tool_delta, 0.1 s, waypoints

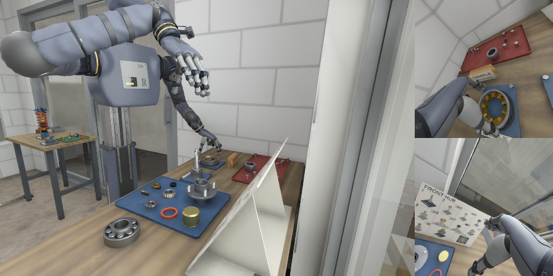R -49 8 541, 0 100 0, 74 0 -67, 96, tips 15 -12 123, 21 106 124, 4 106 125, -13 107 122, -28 104 102. L 17 351 1080, 0 100 0, -100 0 -4, 94, tips 15 8 124, 24 -101 126, 6 -101 126, -10 -40 63, -21 -40 57. Base. Camera 426, 0 24 97, 100 -2 0

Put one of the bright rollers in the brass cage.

R500500500 L500500495500500500501t499500500i500499500m500500500r500500501l500500501 B500500500
